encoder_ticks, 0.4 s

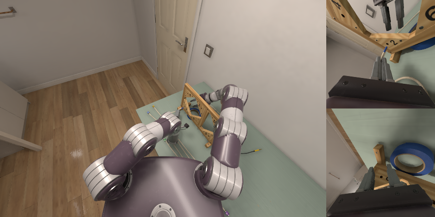R joints 22 76 -5 68 -126 -57 -7, 597 -243 88, 24 64 -73, -71 -40 -58, 36. L joints -46 74 29 74 33 -86 110, 521 -115 81, 97 -22 -2, -10 -35 -93, 4. Torso joints 756. Base. Head 0 54. Camera 17 -3 822, 59 0 -81, 0 -100 0
2299,2913,1993,2820,616,1400,1968,36,1522,2886,2380,2890,2427,1065,3296,4,756,0,0,2048,2047,2663

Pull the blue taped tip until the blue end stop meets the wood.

2299,2913,1993,2820,617,1400,1967,36,1526,2887,2380,2889,2423,1065,3296,0,756,0,0,2048,2048,2662
